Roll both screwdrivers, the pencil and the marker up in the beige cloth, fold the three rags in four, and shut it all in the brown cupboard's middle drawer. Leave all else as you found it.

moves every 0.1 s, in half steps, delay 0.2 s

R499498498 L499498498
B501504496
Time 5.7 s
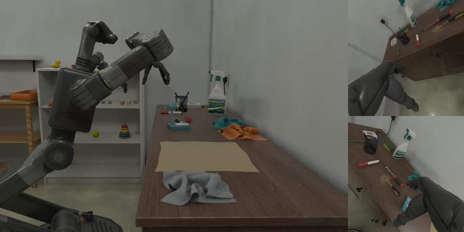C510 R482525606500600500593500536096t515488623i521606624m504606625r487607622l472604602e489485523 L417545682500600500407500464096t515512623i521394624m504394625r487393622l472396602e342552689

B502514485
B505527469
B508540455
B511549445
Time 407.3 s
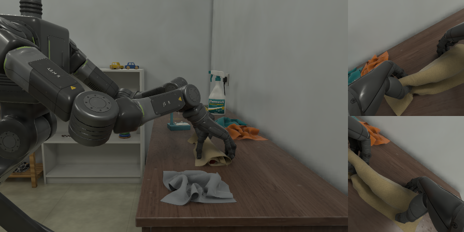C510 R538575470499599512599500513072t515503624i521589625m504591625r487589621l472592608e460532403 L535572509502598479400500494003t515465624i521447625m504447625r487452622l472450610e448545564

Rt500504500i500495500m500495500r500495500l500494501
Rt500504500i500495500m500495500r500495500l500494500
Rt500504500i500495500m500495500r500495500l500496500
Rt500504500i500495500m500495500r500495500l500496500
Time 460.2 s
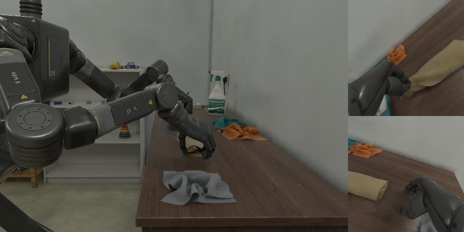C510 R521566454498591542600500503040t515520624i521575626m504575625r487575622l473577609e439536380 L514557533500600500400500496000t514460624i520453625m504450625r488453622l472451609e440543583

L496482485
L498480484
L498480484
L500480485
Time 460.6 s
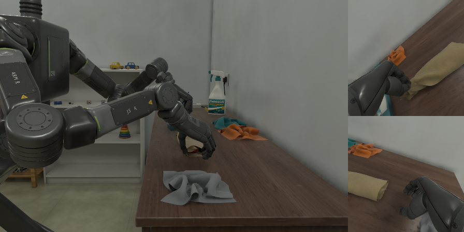C510 R521566454498591542600500503040t515520624i521575626m504575625r487575622l473577609e439536380 L514554530500600500400500497000t514460624i520453625m504450625r488453622l472451609e442542581

L501482487
L503482489
L507482488
L509482489
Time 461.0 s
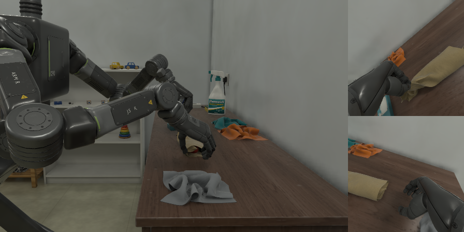C510 R521566454498591542600500503040t515520624i521575626m504575625r487575622l473577609e439536380 L514551527500600500400500497000t514460624i520453625m504450625r488453622l472451609e445541579

L511482488
L512484490
L514484490
L512486492
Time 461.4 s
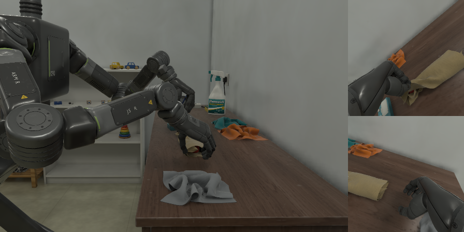C510 R521566454498591542600500503040t515520624i521575626m504575625r487575622l473577609e439536380 L517548525500600500400500497000t514460624i520452625m504450625r488453622l472451609e448539576

L510488493
L507490496
L505492496
hold
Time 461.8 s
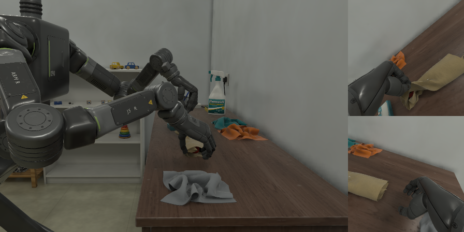C510 R521566454498591542600500503040t515520624i521575626m504575625r487575622l473577609e439536380 L519546523500600500400500497000t514460624i520452625m504450625r488453622l472451609e450538574

hold
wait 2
R499496502 L501498502
R497494505498500499500 L505498503
R496492507494500500500 L512498505
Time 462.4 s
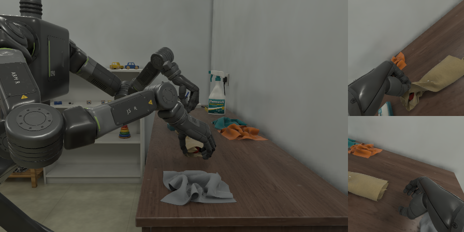C510 R521566454498591542600500503040t515520624i521575626m504575625r487575622l473577609e439536380 L520546523500600500400500497000t514460624i520452625m504450625r488453622l472451609e450537574

R496490509492500500500 L516500506
R496488514490500501500 L523500508
R494486514489500499500 L527500507
R494486514487500499500 L527500509
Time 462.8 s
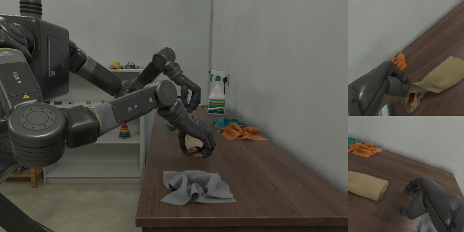C510 R521564455499592539600500503040t515520624i521575626m504575625r487575622l473577609e441536381 L522546524500600500400500497000t514460624i520452625m504450625r488453622l472451609e451537573

R496484514487500499500 L527500509
R496486516487500499500 L527500509
R494486516489500499500 L527502507
R494488514489500499500 L526506509500498500500
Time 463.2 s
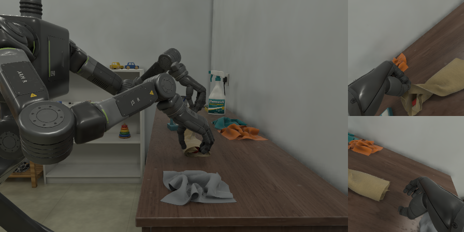C510 R520562458499595530600500503040t515520624i521575626m504575625r487575622l473577609e445535384 L529547525500600500400500497000t514460624i520452625m504450625r488453622l472451609e453535572

R496486514489500499500 L526508509501498502500
R497488511491500498500 L524510510
R497490511494500500500 L524510510501500504500
R495490512494500500500 L522512510499500504500
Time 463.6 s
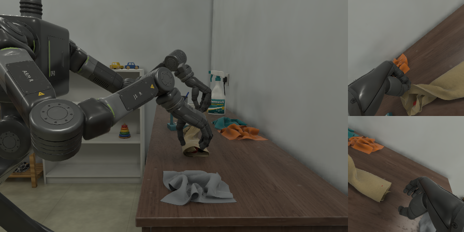C510 R519560460500597524600500503040t515520624i521575626m504575625r487575622l473577609e448534387 L534549527499600500400499496000t514460624i520452625m504450625r488453622l472451609e455534571

R497488511494500500500 L522512510499500504500
R497490511494500500500 L522514510499500504500
R497492511494500500500 L522514510
R497492511492500500500 L522516510501500504500
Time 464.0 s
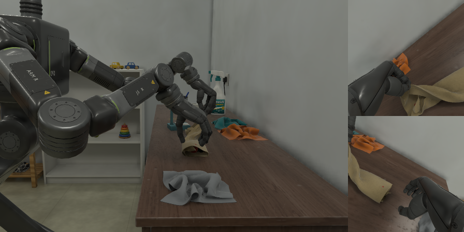C510 R519559462500598520600500503040t515520624i521575626m504575625r487575622l473577609e450534389 L539552529495600500400495497000t514460624i520452625m504450625r488453622l472451609e456532569

R497490511492500500500 L522516510501500504500
R497490511494500500500 L522516510499500504500
R497492511494500500500 L522514510499500504500
R499492511 L520516513499500504500
